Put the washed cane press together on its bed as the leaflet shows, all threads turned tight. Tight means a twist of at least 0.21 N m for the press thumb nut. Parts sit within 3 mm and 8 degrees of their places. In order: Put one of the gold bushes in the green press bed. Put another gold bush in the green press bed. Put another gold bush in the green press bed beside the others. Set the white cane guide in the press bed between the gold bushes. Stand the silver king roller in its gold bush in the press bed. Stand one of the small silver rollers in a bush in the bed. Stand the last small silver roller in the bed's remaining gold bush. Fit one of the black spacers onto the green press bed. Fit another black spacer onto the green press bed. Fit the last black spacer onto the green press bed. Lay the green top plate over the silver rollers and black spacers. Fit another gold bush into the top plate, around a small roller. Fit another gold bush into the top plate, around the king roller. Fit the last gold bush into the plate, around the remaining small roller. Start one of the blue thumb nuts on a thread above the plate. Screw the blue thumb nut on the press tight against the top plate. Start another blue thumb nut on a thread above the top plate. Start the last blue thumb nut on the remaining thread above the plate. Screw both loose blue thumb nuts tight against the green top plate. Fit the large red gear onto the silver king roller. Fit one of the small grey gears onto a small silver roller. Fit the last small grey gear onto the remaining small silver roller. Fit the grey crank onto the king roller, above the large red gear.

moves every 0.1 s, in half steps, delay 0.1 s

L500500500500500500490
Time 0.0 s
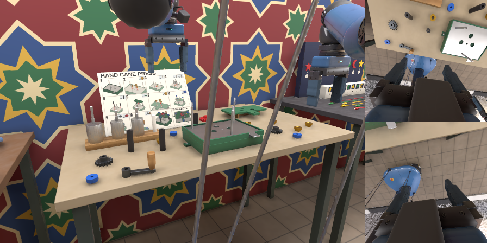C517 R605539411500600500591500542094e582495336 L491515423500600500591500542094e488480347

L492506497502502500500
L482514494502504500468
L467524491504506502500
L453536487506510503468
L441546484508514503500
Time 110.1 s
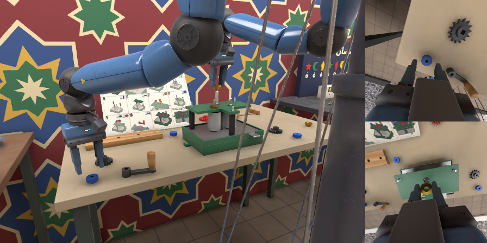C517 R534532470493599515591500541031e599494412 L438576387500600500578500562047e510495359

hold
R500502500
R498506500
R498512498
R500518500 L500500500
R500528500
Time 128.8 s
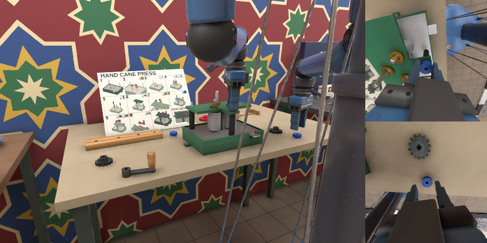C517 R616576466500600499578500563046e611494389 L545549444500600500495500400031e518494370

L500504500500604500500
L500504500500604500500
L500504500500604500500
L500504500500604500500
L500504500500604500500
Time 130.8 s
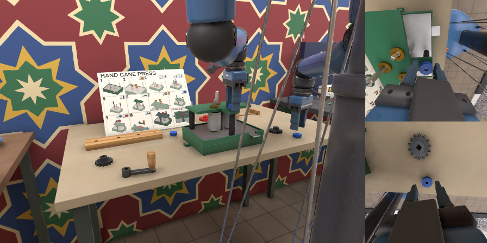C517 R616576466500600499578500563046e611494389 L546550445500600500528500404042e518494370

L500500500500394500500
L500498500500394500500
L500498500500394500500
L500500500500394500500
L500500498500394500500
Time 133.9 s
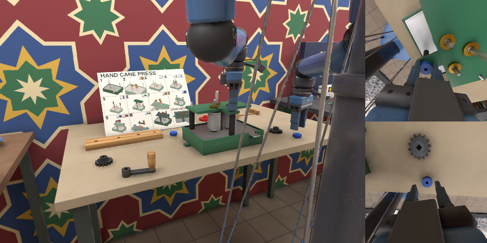C517 R616576466500600499578500563046e611494389 L546550444500600500529500596031e518494370

L500500500500608500500
L500500500500608500500
L500500500500610500500
L500500500500610500500
L500500500500608500500
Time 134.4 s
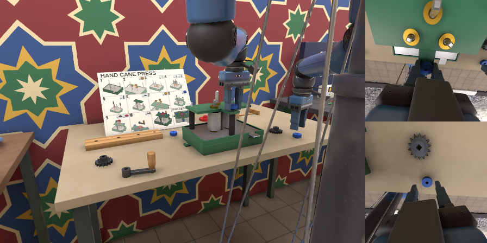C517 R616576466500600499578500563046e611494389 L546550444500600500597500524031e518494370

L500500502500608500500
L500500502500610500500
L500500500500610500500
L500500500500608500500
L500500500500608500500
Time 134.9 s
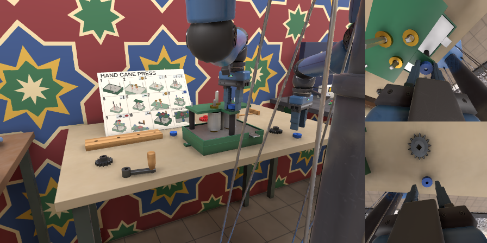C517 R616576466500600499578500563046e611494389 L545550444500600500570500428031e518494370

L500500500500610500500
L502500500500610500500
L502500500500610500500
L502500500500610500500
L500500500500608500500
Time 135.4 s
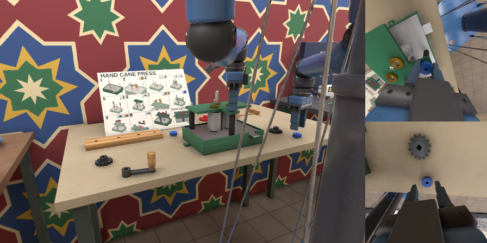C517 R616576466500600499578500563046e611494389 L545550444500600500474500403031e518494370

L500500500500608500500
L500500500500610500500
L500500500500610500500
L500500500500608500500
L500500500500600500511
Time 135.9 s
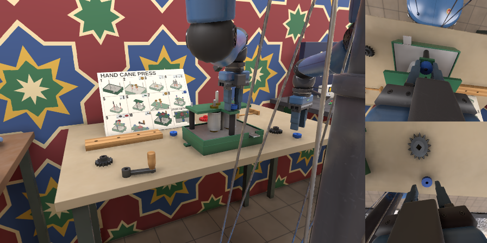C517 R616576466500600499578500563046e611494389 L546550445500600501404500473031e517494369

L500500500500562500500
L500500500500512500500
L500500500500456500500
L500498500500414500500
L500498500500396500500
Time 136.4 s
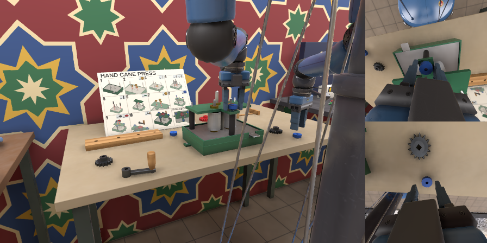C517 R616576466500600499578500563046e611494389 L546550445500600500401500486042e517494369

L500500498500392500500
L500500498500394500500
L500500500500394500500
L500500500500394500500
L500500500498394500500
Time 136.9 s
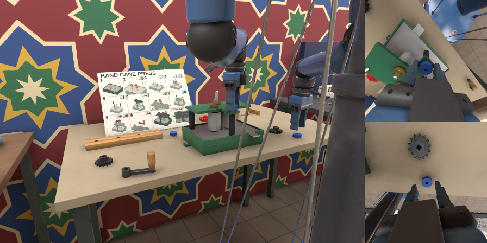C517 R616576466500600499578500563046e611494389 L546550444500600501459500409042e517494369

L500500500498394500500
L500498500500392500500
L500498500500394500500
L500500500500394500500
L500500500500394500500
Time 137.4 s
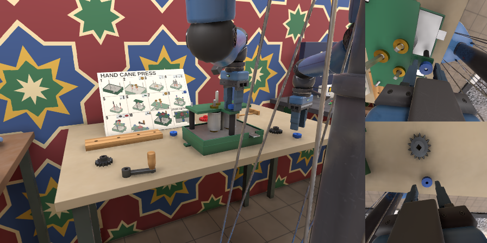C517 R616576466500600499578500563046e611494389 L546550445500600500556500417042e518494370

L500500500500394500500
L500500500500392500500
L500500498500394500500
L500500498500394500500
L500500500500394500500
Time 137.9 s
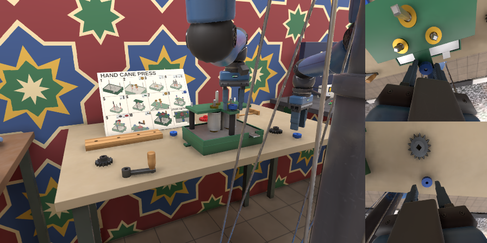C517 R616576466500600499578500563046e611494389 L546550444500600500600500503042e517494370

L500498500500394500500
L500498500500394500500
L500500500500392500500
L500500500500394500500
L500500500500394500500
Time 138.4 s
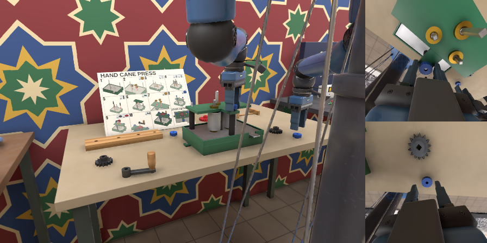C517 R616576466500600499578500563046e611494389 L546550444500600500550500587042e517494370

L500500500500394500500
L500500500500392500500
L500498500500392500500
L500498500500394500500
L500500500500400500483
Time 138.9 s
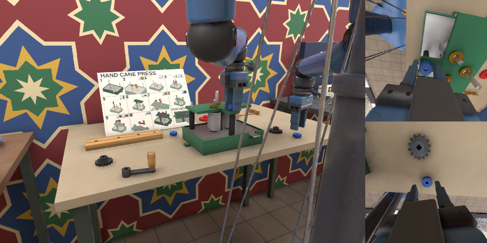C517 R616576466500600499578500563046e611494389 L546550444500600500453500588042e518494370

L500500500502426500500
L500500500502458500500
L500500498500482500500
hold
hold
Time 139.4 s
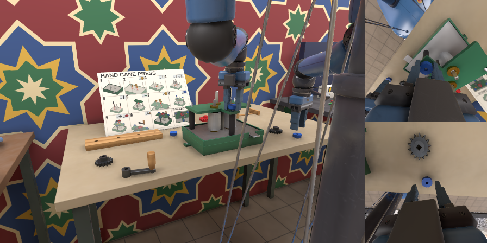C517 R616576466500600499578500563046e611494389 L546550445500600501417500556031e517494369

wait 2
L500500500500500500490
L500500500500508500500
L500500500500546500500
L500500500500588500500
L500500500500606500500
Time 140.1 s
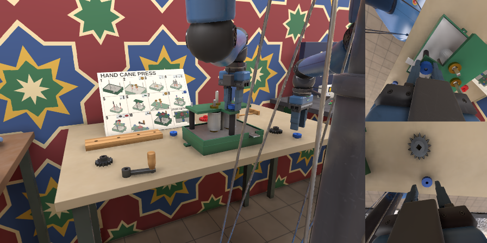C517 R616576466500600499578500563046e611494389 L546550445500600501433500574031e517494369

L500500500500608500500
L500500500500608500500
L500500500500610500500
L500500500500610500500
L500500500500608500500
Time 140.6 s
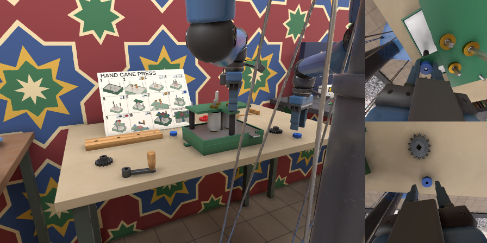C517 R616576466500600499578500563046e611494389 L546550444501600500530500595031e517494369

L500500500500608500500
L500500500500608500500
L500500500500608500500
L500500500500610500500
L500500500500610500500
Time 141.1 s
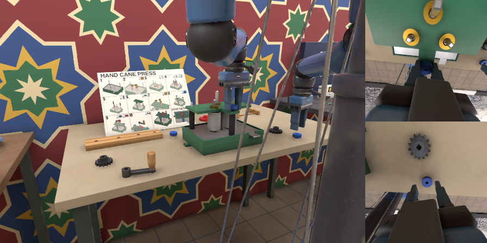C517 R616576466500600499578500563046e611494389 L546550444501600500597500524031e517494370

L500500500500610500500
L500500500500608500500
L500500500500608500500
L500500500500608500500
L500500500500610500500
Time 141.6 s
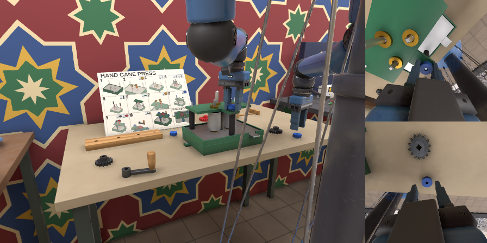C517 R616576466500600499578500563046e611494389 L545550444500600499570500429031e518494370

L500500500500610500500
L500500500500608500500
L500500500500608500500
L502500500500610500500
L502500500500610500500
